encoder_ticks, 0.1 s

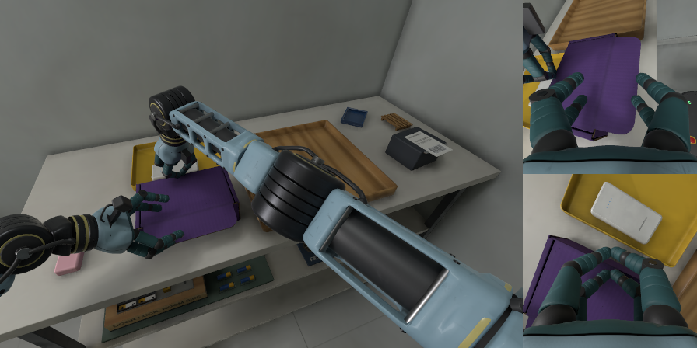R joints 83 -19 -51 17 -133 73 -88, 664 60 92, 33 18 -93, 51 -86 1, 0, tips 19 -5 130, 19 8 130, -19 7 130, -19 -6 130. L joints 30 53 -36 120 -100 50 -133, 486 83 102, 38 -75 -55, -92 -24 -32, 69, tips 19 42 131, 19 -43 131, -19 -43 131, -19 41 131. Torso joints 614. Base. Head -16 42. Camera 132 -21 520, 71 -21 -68, -28 -96 0
2993,1831,1472,2245,537,2878,1043,0,19,-5,130,19,8,130,-19,7,130,-19,-6,130,2386,2653,1639,3412,907,2620,536,69,19,42,131,19,-43,131,-19,-43,131,-19,41,131,614,0,0,2048,1865,2531

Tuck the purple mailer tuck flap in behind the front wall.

3003,1815,1476,2204,541,2861,1029,1,19,-3,129,19,4,129,-19,3,129,-19,-4,129,2390,2651,1641,3411,914,2622,528,69,19,42,131,19,-43,131,-19,-42,131,-19,41,132,613,0,0,2048,1866,2531
